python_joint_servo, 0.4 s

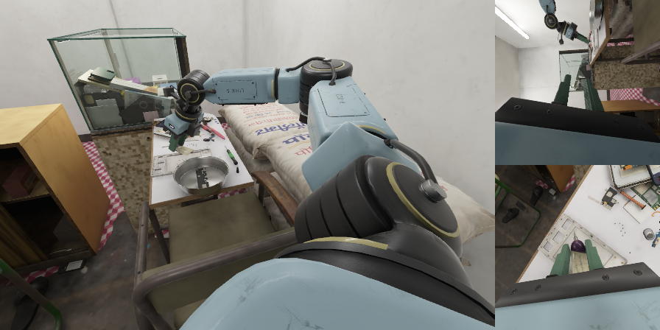R joints 119 77 -124 92 -90 56 14, 510 -507 781, 48 1 -87, 2 -100 0, 28. L joints 23 5 -23 112 -106 57 33, 439 -64 836, 25 -97 0, 28 8 -96, 25. Torso joints 55. Camera 60 -79 1105, 36 -74 -57, -90 -44 0
right.servo_j([2.082, 1.337, -2.160, 1.599, -1.572, 0.984, 0.239])
right.gripper.move(0.028)
left.servo_j([0.398, 0.086, -0.396, 1.949, -1.852, 0.998, 0.581])
left.gripper.move(0.025)
torso.move(0.055)

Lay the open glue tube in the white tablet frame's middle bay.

right.servo_j([2.034, 1.333, -2.171, 1.600, -1.595, 0.935, 0.263])
right.gripper.move(0.024)
